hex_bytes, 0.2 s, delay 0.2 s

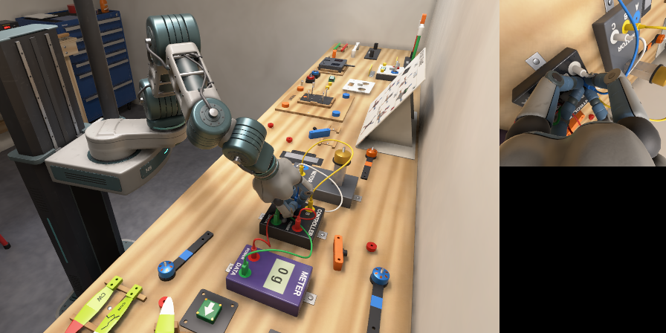R 110 514 627, 45 82 34, 89 -40 -21, 9, tips 0 -11 155, 18 0 157, 0 17 157, -9 0 154. Base. Camera 570, 0 55 84, 100 -1 0

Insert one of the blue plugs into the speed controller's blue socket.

800800800800800800E5B8007A082387C80083480087C83978080082F800800800
